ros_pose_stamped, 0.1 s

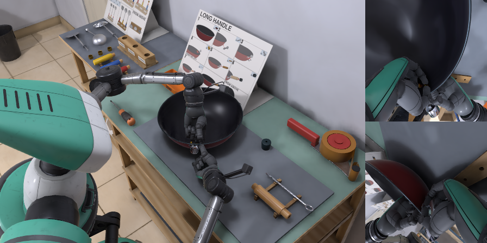R 485 219 84, -31 91 28, 14 33 -93, 0, tips 19 36 107, 20 55 109, 6 45 63, -10 43 56, -22 42 51. L 487 219 84, -11 -92 -38, -6 -37 93, 0, tips 17 -36 106, 19 -54 108, 7 -45 63, -10 -43 56, -22 -42 51. Base. Camera 424 -585 952, 1 73 -68, 99 -9 -8
right_pose: {position: {x: 0.4849, y: 0.2187, z: 0.0839}, orientation: {x: -0.577, y: -0.168, z: 0.033, w: 0.798}}
right_gripper: {position: 0.0000}
right_thumb: {thumb_x: 0.0188, thumb_y: 0.0360, thumb_z: 0.1067}
right_index: {index_x: 0.0201, index_y: 0.0545, index_z: 0.1086}
right_middle: {middle_x: 0.0064, middle_y: 0.0451, middle_z: 0.0626}
right_ring: {ring_x: -0.0097, ring_y: 0.0433, ring_z: 0.0563}
right_little: {little_x: -0.0217, little_y: 0.0422, little_z: 0.0508}
left_pose: {position: {x: 0.4865, y: 0.2191, z: 0.0839}, orientation: {x: 0.828, y: -0.058, z: -0.028, w: 0.557}}
left_gripper: {position: 0.0000}
left_thumb: {thumb_x: 0.0172, thumb_y: -0.0355, thumb_z: 0.1063}
left_index: {index_x: 0.0190, index_y: -0.0544, index_z: 0.1079}
left_middle: {middle_x: 0.0068, middle_y: -0.0447, middle_z: 0.0631}
left_ring: {ring_x: -0.0099, ring_y: -0.0430, ring_z: 0.0559}
left_little: {little_x: -0.0217, little_y: -0.0420, little_z: 0.0511}
base: {forward: 0.0000, left: 0.0000, turn_left: 0.000}

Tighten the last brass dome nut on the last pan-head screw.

right_pose: {position: {x: 0.4849, y: 0.2189, z: 0.0844}, orientation: {x: -0.578, y: -0.168, z: 0.033, w: 0.798}}
right_gripper: {position: 0.0002}
right_thumb: {thumb_x: 0.0198, thumb_y: 0.0441, thumb_z: 0.1023}
right_index: {index_x: 0.0205, index_y: 0.0469, index_z: 0.1046}
right_middle: {middle_x: 0.0064, middle_y: 0.0453, middle_z: 0.0633}
right_ring: {ring_x: -0.0098, ring_y: 0.0434, ring_z: 0.0562}
right_little: {little_x: -0.0213, little_y: 0.0423, little_z: 0.0507}
left_pose: {position: {x: 0.4868, y: 0.2192, z: 0.0834}, orientation: {x: 0.814, y: -0.169, z: 0.045, w: 0.555}}
left_thumb: {thumb_x: 0.0222, thumb_y: -0.0605, thumb_z: 0.0873}
left_index: {index_x: 0.0249, index_y: -0.0314, index_z: 0.0888}
left_middle: {middle_x: 0.0068, middle_y: -0.0448, middle_z: 0.0631}
left_ring: {ring_x: -0.0100, ring_y: -0.0433, ring_z: 0.0556}
left_little: {little_x: -0.0214, little_y: -0.0420, little_z: 0.0512}
